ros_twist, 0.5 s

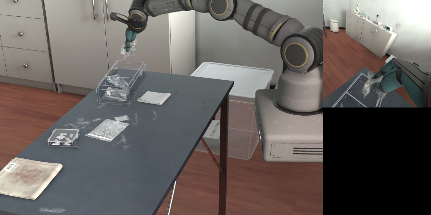R 606 -405 137, 38 -3 -93, -10 -100 -1, 0, tips 4 29 104, 16 40 104, 5 38 53. Base. Camera 312 1308 754, 9 -89 -45, -100 -9 -3

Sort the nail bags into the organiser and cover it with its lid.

twist: {linear: {x: 0.001, y: -0.001, z: 0.000}, angular: {x: 0.00, y: 0.00, z: -0.01}}
gripper: {position: 0.000}
thumb: {thumb_x: 0.000, thumb_y: 0.000, thumb_z: 0.000}
index: {index_x: 0.000, index_y: 0.000, index_z: 0.000}
middle: {middle_x: 0.000, middle_y: 0.000, middle_z: 0.000}
cmd_vel: {linear: {x: 0.000, y: 0.000}, angular: {z: 0.000}}
